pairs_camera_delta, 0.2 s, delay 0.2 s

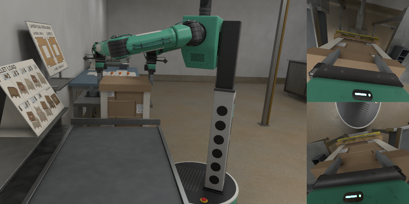R -18 -132 1625, -4 96 26, 10 27 -96, 110. L -345 -137 1589, -5 97 25, -10 -26 96, 110. Base. Camera 1267, 4 -97 -26

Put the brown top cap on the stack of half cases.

R: position x=+19 y=-21 z=-3 rotation rx=-0.1 ry=-0.2 rz=+0.3 grip=-1 | L: position x=-20 y=-21 z=-7 rotation rx=-0.2 ry=+0.3 rz=-0.5
